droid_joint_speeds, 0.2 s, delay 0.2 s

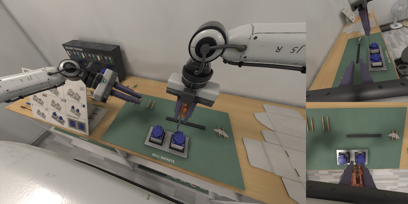R joints 110 15 -98 101 -71 85 92, 387 -10 219, -1 -1 -100, -16 -99 1, 25. L joints 47 81 -53 117 -54 48 -69, 430 187 216, 26 -79 -55, -96 -18 -19, 20. Torso joints 378. Base. Camera 144 24 546, 64 21 -74, 31 -95 0

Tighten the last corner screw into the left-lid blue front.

[0.08, -0.01, -0.09, 0.01, 0.08, -0.09, 1.09, 1.00, 0.00, 0.00, 0.00, 0.00, 0.00, 0.00, 0.00, 0.84, 0.000, 0.000, 0.000, 0.00]
